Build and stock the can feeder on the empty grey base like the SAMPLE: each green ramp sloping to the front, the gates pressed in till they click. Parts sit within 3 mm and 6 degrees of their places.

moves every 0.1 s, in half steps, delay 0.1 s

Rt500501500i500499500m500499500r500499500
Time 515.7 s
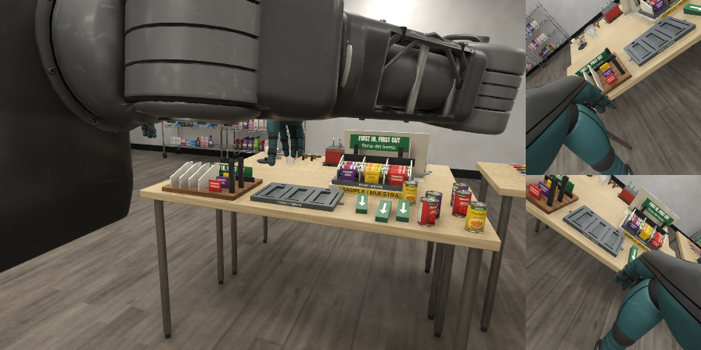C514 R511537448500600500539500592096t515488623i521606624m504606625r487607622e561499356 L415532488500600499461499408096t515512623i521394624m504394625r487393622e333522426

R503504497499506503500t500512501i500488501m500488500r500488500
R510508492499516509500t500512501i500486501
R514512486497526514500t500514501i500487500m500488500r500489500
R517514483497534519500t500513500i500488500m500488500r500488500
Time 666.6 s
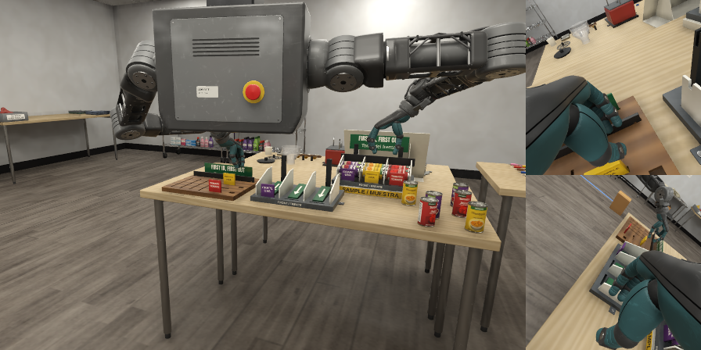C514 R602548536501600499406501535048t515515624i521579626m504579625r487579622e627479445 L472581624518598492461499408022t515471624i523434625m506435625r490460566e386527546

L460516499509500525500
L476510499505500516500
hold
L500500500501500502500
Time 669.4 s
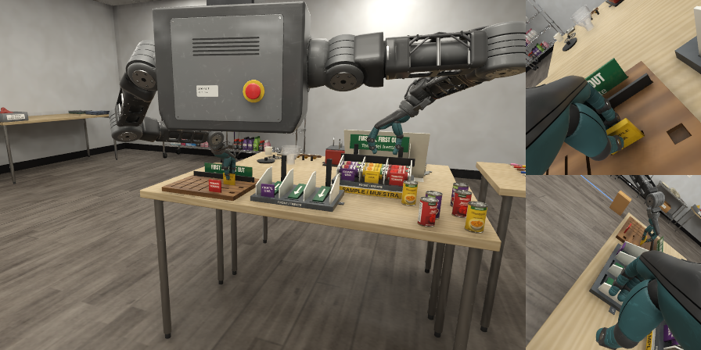C514 R602548536501600499406501535048t515515624i521579626m504579625r487579622e627479445 L463594624500600499462499408002t515462623i523445625m506445624r490460563e385528544

L502464499r500500497
L500456500r500500497
L498472501
Lr500499497
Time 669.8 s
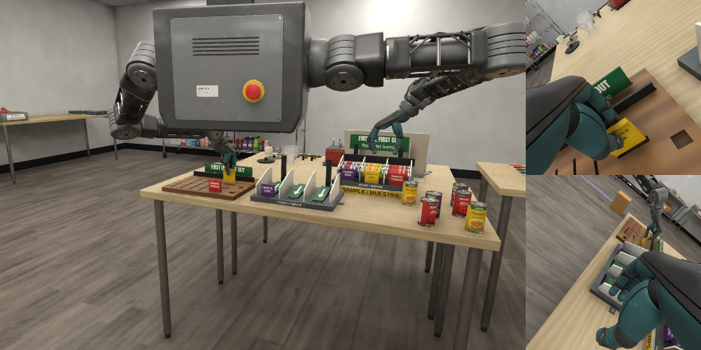C514 R602548536501600499406501535048t515515624i521579626m504579625r487579622e627479445 L464588624500600499462500408001t515462623i523446625m506445624r490460559e384526545

hold
hold
L502464499t506460476r500499499
L509432492
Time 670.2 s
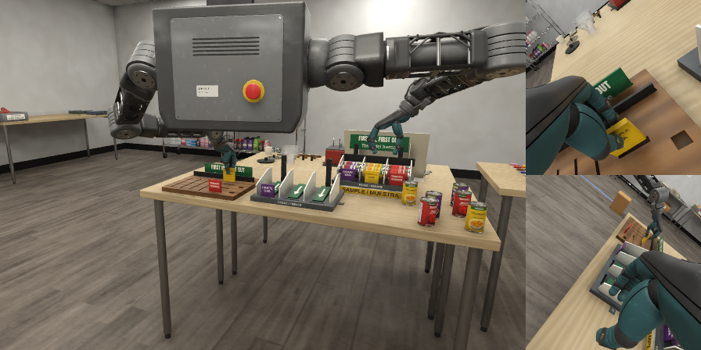C514 R602548536501600499406501535048t515515624i521579626m504579625r487579622e627479445 L463587624500600499462499408001t515462623i523446625m506445624r490459557e384526545

L533420474
L559442451
L582462432e524506516
L586474427
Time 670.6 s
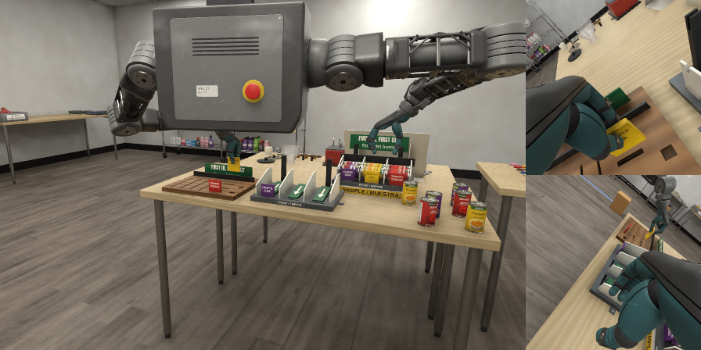C514 R602548536501600499406501535048t515515624i521579626m504579625r487579622e627479445 L471574617500600499462499408001t515462623i523446625m506445624r490458556e384524546

L588480426
L588482426500502500500
L590484425
L588482426503502501500
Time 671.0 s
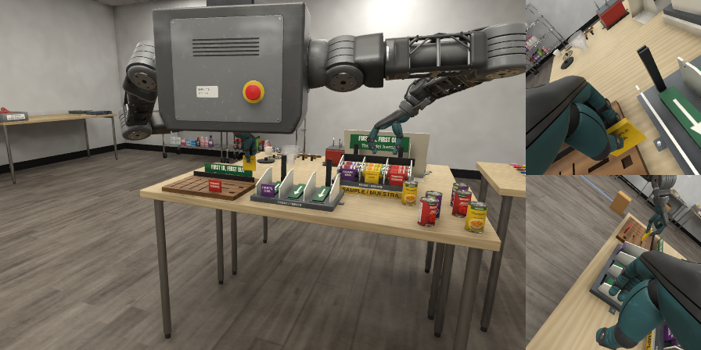C514 R602548536501600499406501535048t515515624i521579626m504579625r487579622e627479445 L491569601500600500461500408001t515462623i523446625m506445624r490458556e394529550

L586482427e567518517
L589482428e573516515
L589484428e580516514
L588488426e584518509
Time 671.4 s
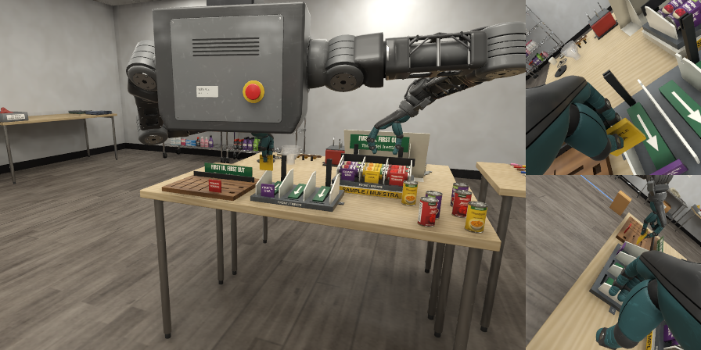C514 R602548536501600499406501535048t515515624i521579626m504579625r487579622e627479445 L506566588500600501461501408001t515462623i523446625m506445624r490458556e404532552

L586496427e585518504
L583510429e584520495
L572542441503500501500e569524485
L552572455e545528477
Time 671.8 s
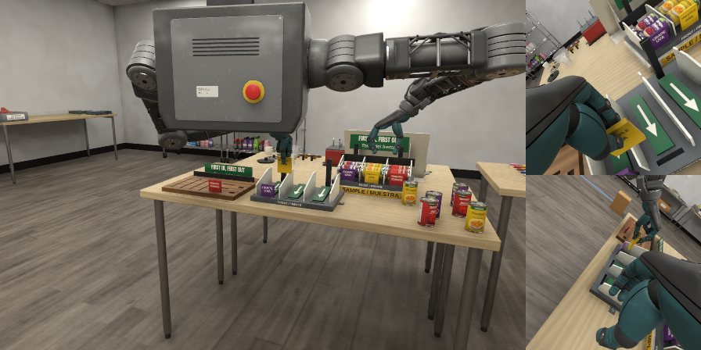C514 R602548536501600499406501535048t515515624i521579626m504579625r487579622e627479445 L523566574500600501461501408001t515462623i523446625m506445624r490458556e421535553

L527592476e517530475
L508594490e501526476
L500580500
L498556501
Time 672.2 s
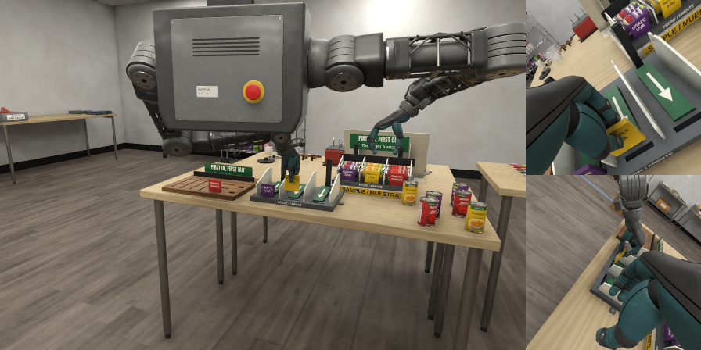C514 R602548536501600499406501535048t515515624i521579626m504579625r487579622e627479445 L529584569499600502461502408001t515462623i523446625m506445624r490458556e427541548

L500530500
hold
hold
hold
hold
